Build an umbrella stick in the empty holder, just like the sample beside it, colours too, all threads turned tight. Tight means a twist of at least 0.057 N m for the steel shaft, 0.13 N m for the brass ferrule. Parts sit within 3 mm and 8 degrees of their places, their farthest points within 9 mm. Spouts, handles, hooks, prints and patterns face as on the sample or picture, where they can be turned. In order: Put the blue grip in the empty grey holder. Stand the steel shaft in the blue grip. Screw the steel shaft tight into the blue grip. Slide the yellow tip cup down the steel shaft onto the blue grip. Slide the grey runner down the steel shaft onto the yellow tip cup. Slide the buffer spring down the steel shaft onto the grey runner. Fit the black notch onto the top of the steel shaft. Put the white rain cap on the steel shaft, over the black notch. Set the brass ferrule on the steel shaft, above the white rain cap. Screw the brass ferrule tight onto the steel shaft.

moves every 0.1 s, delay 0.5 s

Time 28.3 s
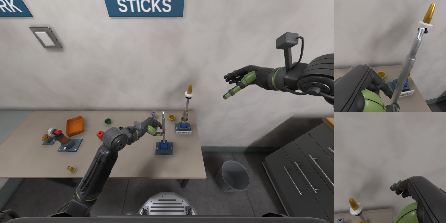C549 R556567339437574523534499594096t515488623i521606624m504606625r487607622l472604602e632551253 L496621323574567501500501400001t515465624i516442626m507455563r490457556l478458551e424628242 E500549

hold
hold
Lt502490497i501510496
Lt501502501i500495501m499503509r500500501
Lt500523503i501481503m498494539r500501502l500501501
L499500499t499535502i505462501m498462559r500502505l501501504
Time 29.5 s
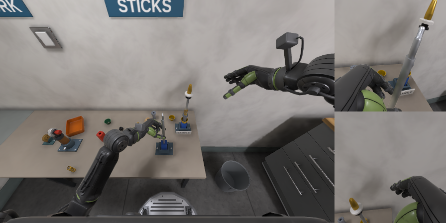C549 R556567339437574523534499594096t515488623i521606624m504606625r487607622l472604602e632551253 L496623323574567501500501400047t515490627i518416629m504440614r490458559l479459553e424628241 E500549

hold
L499495499500500502500t500487501i500512501m500508499
L500490499500500505500t500483501i500516501m500512499
L501484499500500509500t500485501i500514501m500511500
L502478499500500513500t500487500i500512500m500513500
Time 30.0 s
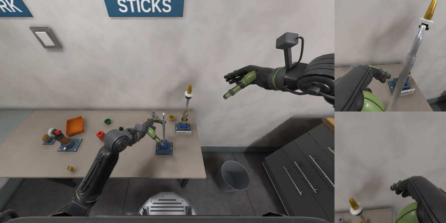C549 R556567339437574523534499594096t515488623i521606624m504606625r487607622l472604602e632551253 L496623323574567501500501400096t515512623i523394624m506394626r490460566l479461559e424628241 E500549

L502475499500500516500t500485500i500512500m500513500
L502474499500500516500t500486500i500511500m500512500
L502474499500500516500t500488500i500511500m500512500e509484549
L501474499499500517500t500491500i500512500m500512500e505476554
L501477499499500517500t500493500i500505500m500512500e504471552
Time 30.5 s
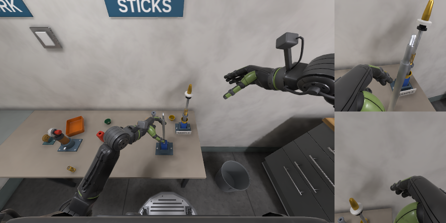C549 R556567339437574523534499594096t515488623i521606624m504606625r487607622l472604602e632551253 L497619323569573501500501400075t515497624i523409625m506404625r490460566l479461559e426628246 E500549

L502480499500500516500t500498500i500505500m500505500e503468548
L503484498500501516500t500498500i500503500m500505500e494460548
L503488498500501516500t500498499m500501499e481442552
L501492499500500515500t500499500i500501500m500501500e478431548
L499494500499500514500t500495499i500503499m500502499r500500499l500500499e486433538
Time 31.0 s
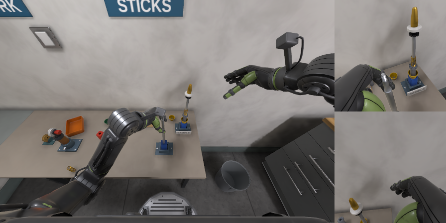C549 R556567339437574523534499594096t515488623i521606624m504606625r487607622l472604602e632551253 L497605323540592501500501400036t515478624i523428626m506425625r490460566l479461559e431617277 E500549

L500495500499500511500t500497501i500505500m500504501r500500501l500500501e498452524
L500496499500500507500t500497500e501468514
L500497498500500503500t500497500i500504500m500504500r500500501l500500501
Lt500496500i500505500m500505500
Li500505500m500505500
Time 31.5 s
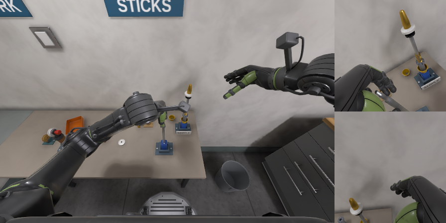C549 R556567338437574523534499594096t515488623i521606624m504606625r487607622l472604602e632551253 L497600322510600501499502400028t515474624i523432626m506430625r490460566l479461559e424586302 E500549

Lt500497500i500505500m500505500
Lt500496500i500505500m500505500
Lt500496500i500505500m500505500
Lt500496500i500505500m500505500
L499499499500501500500t500501500i500506500m500505500
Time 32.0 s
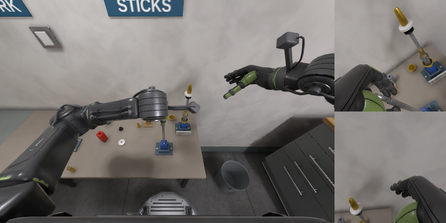C549 R556567338437574523534499594096t515488623i521606624m504606625r487607622l472604602e632551253 L497599322500600501499501400016t515469624i523439625m506437625r490460566l479461560e424578305 E500549

L499499499500510500500t500497499i500502499m500501499l500500499e486487500
L499499499500523500500t501491497i499502498m500502498r500500497l500500498e470478497
L498499499500536500500l501500497
L498498499500546499500t500491498i499503499m500503499r500500497e460491484
L498498499500550499500m500504499r500500497l501499497
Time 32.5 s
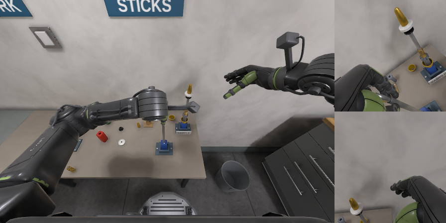C549 R556567338437574523534499594096t515488623i521606624m504606625r487607622l472604602e632551253 L497599322500600501499501400006t515466625i524445626m506443626r490460566l479461560e424578305 E500549

L499498500501550499500r500500497
L499498500501550499500r500500497l500500498
L499498500501549499500r500500497l500500498
L500498500500549499500
L500499500500550499500
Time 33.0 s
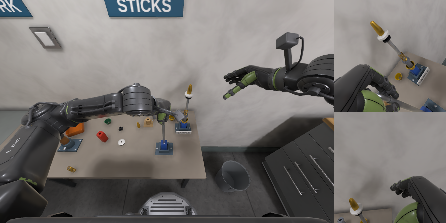C549 R556567338437574523534499594096t515488623i521606624m504606625r487607622l472604602e632551253 L497599322499600500442499418004t516464624i523445626m506443625r490460563l479461557e406571300 E500549

L500499500501551499500r499499499l500499499
L500499498501551500500
L500499498500551500500
L500499498500550500500r500499499l500499499e539488518
L499499498501551500500
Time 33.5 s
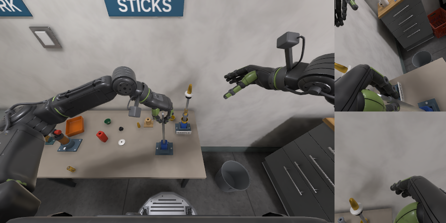C549 R556566338437574523534499594096t515488623i521606624m504606625r487607622l472604602e632551253 L497599322499600501400499499004t516464624i523446626m506443626r491460559l479460554e406570299 E500549

L499499498501551500500t499494498e539477514
L499499498501545500500t500497499i500502499m500502499e533467512
L499499499501535500500t500501500i500499500m500499500r500501501l500501501e526469508
L499499499501513500500t500502500i500497500m500497500
L498499499500487500500t500504500i500495500m500495500
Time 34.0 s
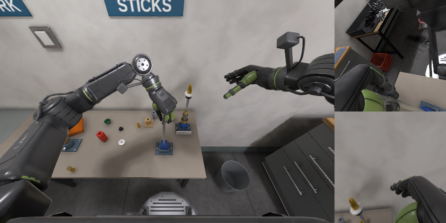C549 R556567338437574523534499594096t515488623i521606624m504606625r487607622l472604602e632551253 L497599322500600501442499581004t516464624i523446626m506443626r490459558l478459553e425567308 E500549

L497499500500467500500t500509500i501488500m500490500r500500502l500500502e473502495
Re499498499 L498499500500455499500t499506500i500490500m500492500r500500504l501502503
L499498500500451499500i500494500m500496500
L499498500500449499500r500500504l501501504
L499499499500449499500
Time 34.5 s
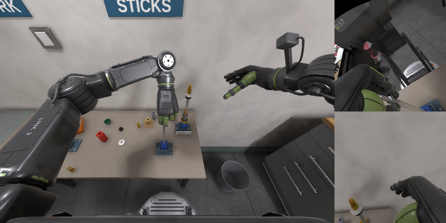C549 R555567338437574523534499594096t515488623i521606624m504606625r487607622l472604602e631551253 L497599322500600501493499600008t516466625i524444626m506442626r490459559l478459553e432557311 E500549

L499498499499449499500r500500502e462492482
L499498499500453499500r500500502l500500502
L499498499500456499500l500500501
L500498498500458498500
L500499498499460499500
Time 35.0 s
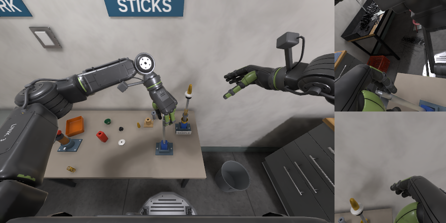C549 R556567338437574523534499594096t515488623i521606624m504606625r487607622l472604602e632550252 L497599322499600501419498559023t515473625i524434626m506434626r490460563l479461557e411558304 E500549

L499499498499461499500e497494498
L499499498499460499500
L500499498499459500500
L500499499499457500500
L500499499500453500500
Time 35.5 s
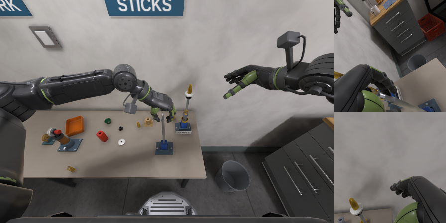C549 R556566338437574523534499594096t515488623i521606624m504606625r487607622l472604602e632550253 L497599322500600501403500477023t515473625i524434626m506434626r490460566l479461559e399550298 E500549

L500500499500450500500
L500500499499449500500
L500500499499449500500e552484517
L500499498499449501500e552463512
L500498499499449501500t500494500i500506500m500506500e551455505
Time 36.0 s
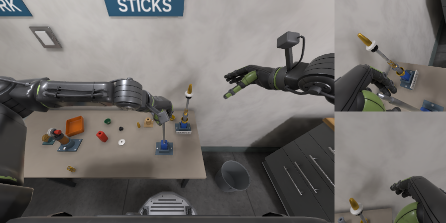C549 R556566338437574523534499594096t515488623i521606624m504606625r487607622l472604602e632550253 L497599322500600500448500415023t515473625i524434626m506434626r490460566l479461559e408549303 E500549

L500498499499449500500e549455498
L499499499499452500500i500506500m500506500e543463494
L499498499500460500500t500495500i500506500m500506500e533474493
L499498499500471500500t500495500i500506500m500506500e521487495
L499499499500486499500t500495500i500507500m500506500
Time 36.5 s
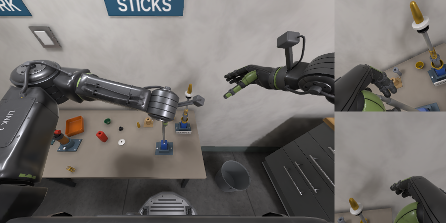C549 R556567338437574523534499594096t515488623i521606624m504606625r487607622l472604602e632550253 L497599322500600501539501408023t515473625i524434626m506434626r490460566l479461559e434537310 E500549

Lt500500499i500507500m500501499
Lt500494498i499502499m500504498
Lt501490497i499502498m499505497r500500497l501500498
L499499499
L499499499500501500500i500501499m499507497r500500497l501500497
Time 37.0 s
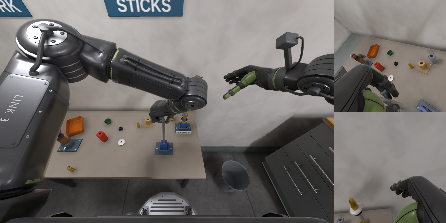C549 R555567338437574523534499594096t515488623i521606624m504606625r487607622l472604602e632550253 L497599322500600501590501457007t515466625i524444626m507442627r490460566l479461559e448525308 E500549

L499499499500510500500t499493498r500500497l501500497
L499499499500523500500
L499499499501536500500r500500497l500500498e483491497
L499498499501546500500
L499498498501549500500t498493498m500506498r500499498l500499498
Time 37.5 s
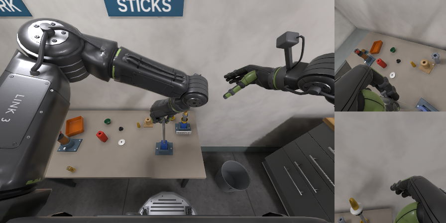C549 R555566338437574523534499594096t515488623i521606624m504606625r487607622l472604602e632550253 L497599322500600501591500458002t516463624i523449624m506442626r490460563l479461558e448525308 E500549

L498498499501550500500e460496493
L498498499501551500500
L499498499501551500500t497494498m500507497r499499498l500499499e452503488
L499498499501550500500
L498498499501549500500e457507484
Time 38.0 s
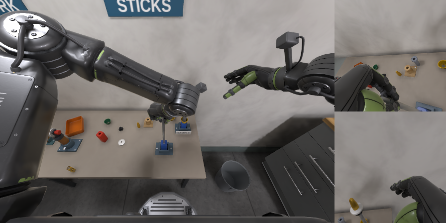C549 R555567338437574523534499594096t515488623i521606624m504606625r487607622l472604602e632550253 L497599322500600501550501414002t517463625i523449624m506443626r490460560l479461554e436522306 E500549

L499498500501545499500
L499498500501538499500e482494487
L499498500501534499500
L499497501501531499500
L499498502501528500500e492512501
